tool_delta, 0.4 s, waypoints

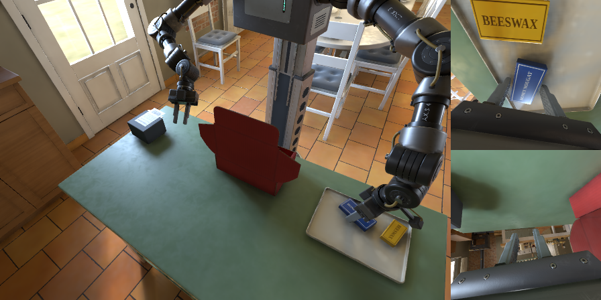R -213 579 740, -16 60 -78, 98 3 -18, 30. L 376 687 373, -13 97 23, -86 0 -50, 60. Camera 1509, -4 71 70, 100 6 0

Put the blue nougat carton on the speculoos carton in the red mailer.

R500500500 L500500500500500500485
